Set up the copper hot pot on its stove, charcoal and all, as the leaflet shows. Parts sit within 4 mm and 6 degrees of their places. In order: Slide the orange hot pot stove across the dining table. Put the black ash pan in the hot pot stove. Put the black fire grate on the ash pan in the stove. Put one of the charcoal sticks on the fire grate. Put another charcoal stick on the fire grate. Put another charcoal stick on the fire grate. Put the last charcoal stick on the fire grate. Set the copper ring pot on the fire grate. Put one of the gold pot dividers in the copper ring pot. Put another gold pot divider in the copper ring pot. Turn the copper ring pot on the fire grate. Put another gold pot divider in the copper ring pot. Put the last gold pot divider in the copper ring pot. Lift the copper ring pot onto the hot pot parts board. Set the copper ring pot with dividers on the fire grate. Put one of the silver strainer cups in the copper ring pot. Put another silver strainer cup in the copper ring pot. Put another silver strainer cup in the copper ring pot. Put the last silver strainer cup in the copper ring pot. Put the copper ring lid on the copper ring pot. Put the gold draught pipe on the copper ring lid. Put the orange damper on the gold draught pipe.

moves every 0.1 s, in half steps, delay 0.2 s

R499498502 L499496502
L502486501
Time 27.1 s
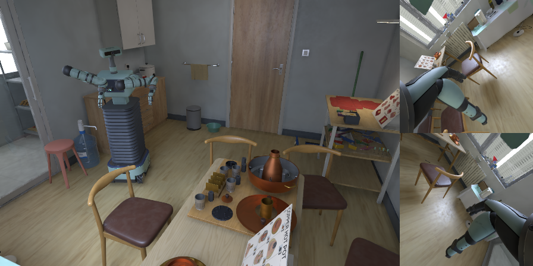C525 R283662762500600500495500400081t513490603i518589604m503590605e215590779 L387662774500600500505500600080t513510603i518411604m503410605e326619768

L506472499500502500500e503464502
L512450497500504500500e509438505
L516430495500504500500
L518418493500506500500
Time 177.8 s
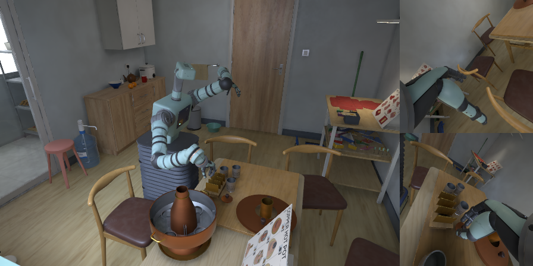C525 R506680515494600507576500565016t512525605i518553605m503554606e441668534 L562636735500600501412500547080t513510603i518411604m503410605e541598678

R518534549495446491500e518502503
R514536541496452492500e516506505
R509536527496470495500e515514507
R503530512500488497500
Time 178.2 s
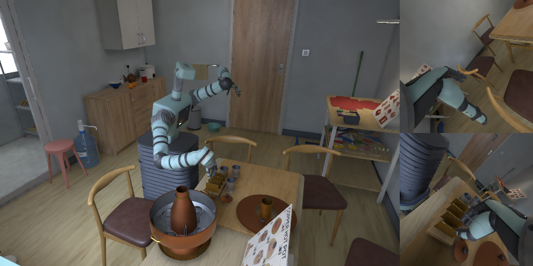C525 R511690526499600500541500591016t512525605i518553605m503554606e444669534 L562636735500600501412500547080t513510603i518411604m503410605e541598678

R499516507
hold
hold
hold
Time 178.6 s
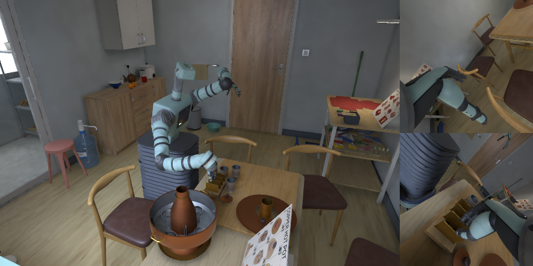C525 R511693527500600501538500592016t512525605i518553605m503554606e444672536 L562636735500600501412500547080t513510603i518411604m503410605e541598678

hold
R499482502e482450484 L498486503e497494500
R499466502498500499500e470404474 L495470504498500499500e493480502
R494462501e478400483 L494464505e494478501
R496472502e491426493 L496474505500500500500e497490498
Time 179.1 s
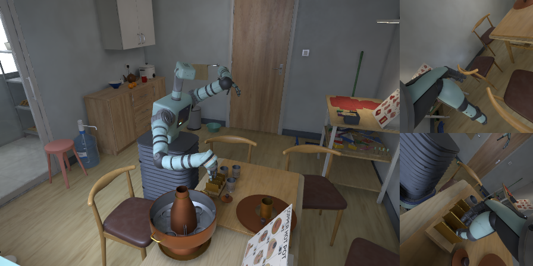C525 R512690527500600500538500592016t512525605i518553605m503554606e440661532 L562632735500600500412500547080t513510603i518411604m503410605e540595678

Re499458494 L502490501
R503500500 L506500499
hold
hold
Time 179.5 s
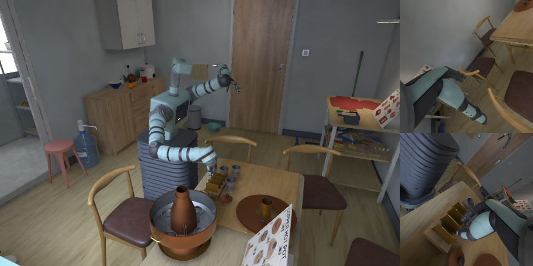C525 R512687527500600500538500592016t512525605i518553605m503554606e439650531 L563630735500600500412500547080t513510603i518411604m503410605e540594678

R495492504500500500500
hold
R498496503e512520507
Re521544516
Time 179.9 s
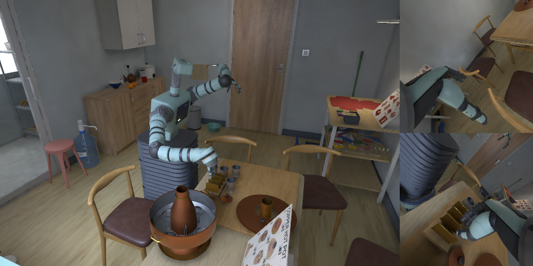C525 R511687527500600500538500592016t512525605i518553605m503554606e438650531 L562629735500600500412500547080t513510603i518411604m503410605e539593678

Re524552521
Re527550521
Re530546523
Re525532520
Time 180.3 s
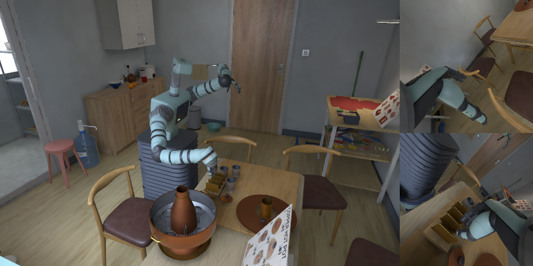C525 R511687527500600501538499592016t512525605i518553605m503554606e442660535 L563630735500600500412500547080t513510603i518411604m503410605e539593678

hold
hold
hold
R497510500500502500500 L499498502
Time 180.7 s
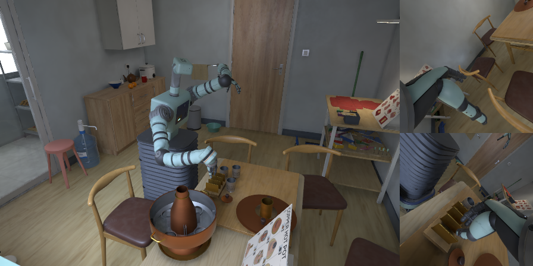C525 R511687527500600500538500592016t512525605i518553605m503554606e445664537 L562630735500600500412500547080t513510603i518411604m503410605e539593678

R497524500
R497532500
R497538500499500502500
R497540500
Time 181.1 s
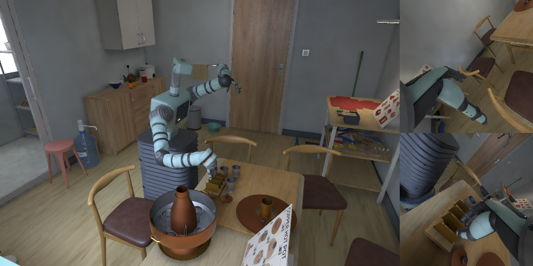C525 R511692526500600501539499592016t512525605i518553605m503554606e445667539 L562630735500600500412500547080t513510603i518411604m503410605e539593678

R499540502e512528520
R499532502
R499524502
R499510502
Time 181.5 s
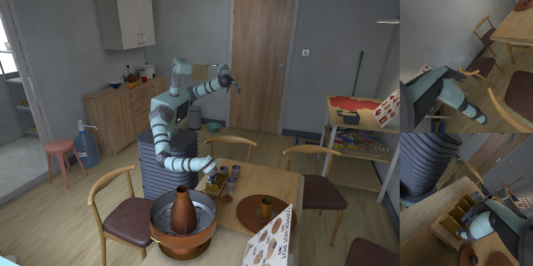C525 R511701526499600500539500592016t512525605i518553605m503554606e446673542 L562630735500600500412500547080t513510603i518411604m503410605e539593678

R498500503
hold
hold
R499496502t500503500i500497500m500496500
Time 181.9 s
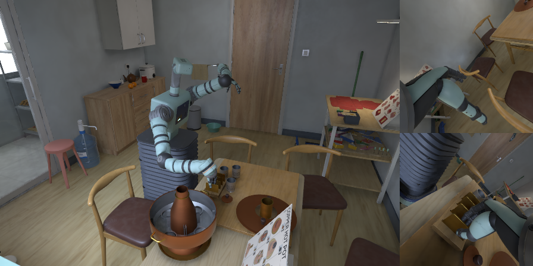C525 R511703526499600500539500592016t512525605i518553605m503554606e446674543 L562630735500600500412500547080t513510603i518411604m503410605e539593678

Rt500506500i500495500m500494500
Ri500494500m500494500
Rt500506500i500494500m500494500
Rt500505500i500494500m500494500
Rt500505500i500494500m500495500
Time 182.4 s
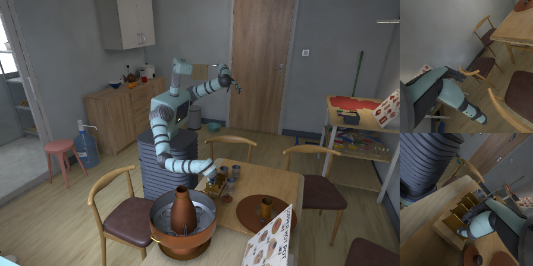C525 R511703526499600500539500592006t513530605i518548606m503548606e446674543 L562630735500600500412500547080t513510603i518411604m503410605e539593678

Rt500503499i500498499m500498499
Rt501508497i499496498m500498498
Rt502513494i499493496m500496497
Rt502514494i499492496
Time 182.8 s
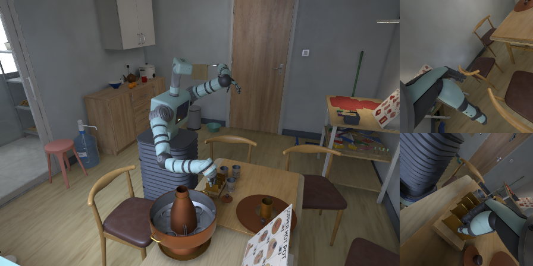C525 R511703526499600500539500592000t513532605i518545606m503545606e446674543 L562630735500600500412500547080t513510603i518411604m503410605e539593678

Ri499491496m501494497
R499492502t501513495
R499474502
R499450502
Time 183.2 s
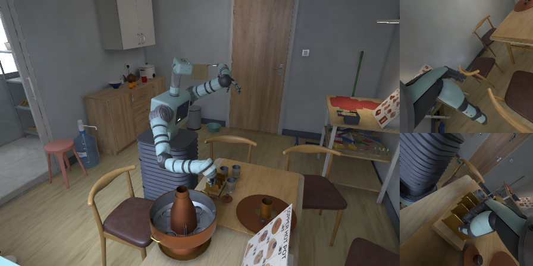C525 R511703526499600500539500592000t513534604i517544605m503545605e446673543 L563630735500600500412500547080t513510603i518411604m503410605e539593678

R499418502
R497396500500502500500
R492392497500506500500e495440471
R487400487501514498500e491446475
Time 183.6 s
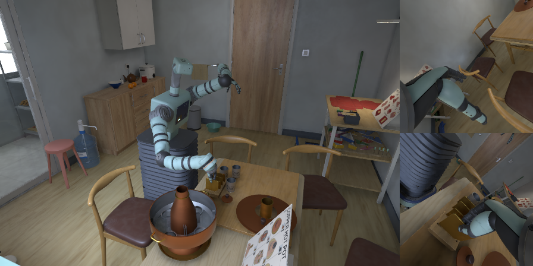C525 R511690526499600500539501592000t513534604i517544605m504544605e444664537 L562629735500600500412500547080t513510603i518411604m503410605e539593678

R475420470501532498500e475460480
R461438452500548500500
R453450443502556501500
R451452439500558500500
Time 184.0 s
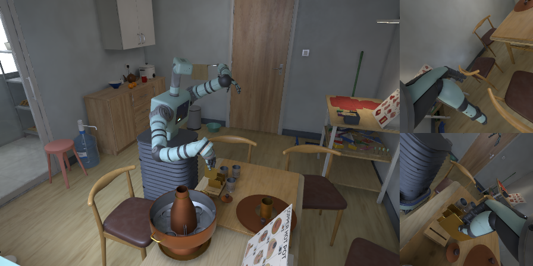C525 R507671521500600500555500583000t513534604i517544605m504544605e437655532 L563630735500600500412500547080t513510603i518411604m503410605e539593678

R451452439500558500500
R453452440500560500500e460484497
R454452442500560500500
R453452443499558502500
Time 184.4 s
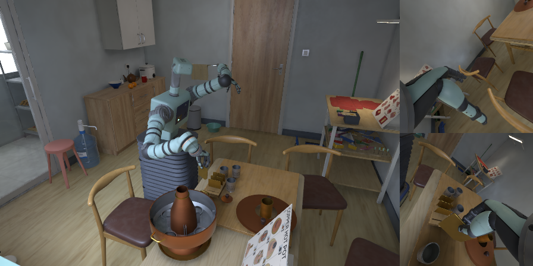C525 R497661507500600501586500551000t513534604i517544605m504544605e426650531 L562629734500600500412500547080t513510603i518411604m503410605e539593678

R451450442499558502500
R450452441497558500500
R451452442497560500500e477474500
R453452440499560502500e484474501
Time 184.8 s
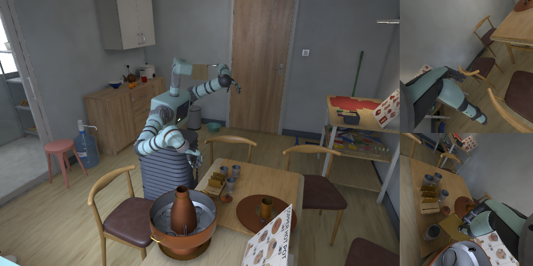C525 R485650491500600501600500502000t513534604i517544605m504544605e417644531 L562629735500600500412500547080t513510603i518411604m503410605e539593678

R453452440499560502500
R453454440499560502500
R451454442499558502500
R451454442497558500500
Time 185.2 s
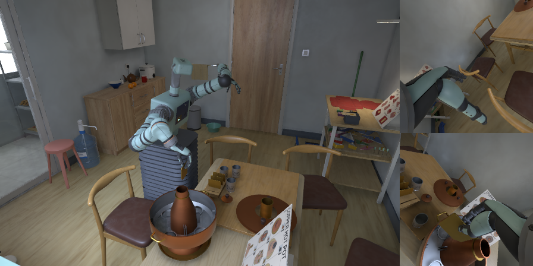C525 R476641479500600501593500463000t513534604i517544605m504544605e413636531 L562630734500600500412500547080t513510603i518411604m503410605e540593678

R451466442497560500500
R451480442499560502500
R454498442499558502500
R456518443499556502500
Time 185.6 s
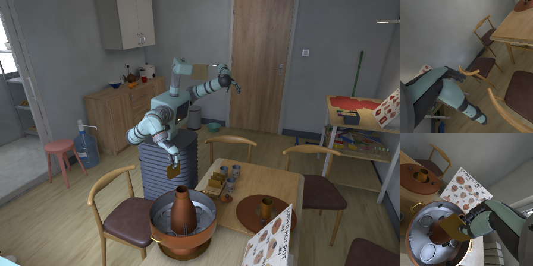C525 R466634466501600501568500426000t513534604i517544605m504544605e412627531 L562629735500600500412500547080t513510603i518411604m503410605e540593678

R456550446499554502500
R458578453498550503500
R469594465496538502500
R480596480497524500500
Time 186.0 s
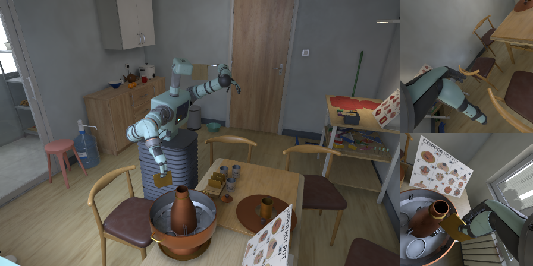C525 R456641453501600501532501405000t513534604i517544605m504544605e412628531 L562630735500600500412500547080t513510603i518411604m503410605e540593678

R491578493
R496552502
R498524506
hold
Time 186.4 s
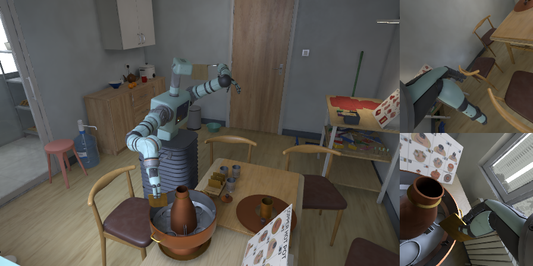C525 R453660448500600500517500401000t513534604i517544605m504544605e410637532 L562629734500600500412500547080t513510603i518411604m503410605e540593678

hold
Ri500492497
R498498503
R499504504494498501500
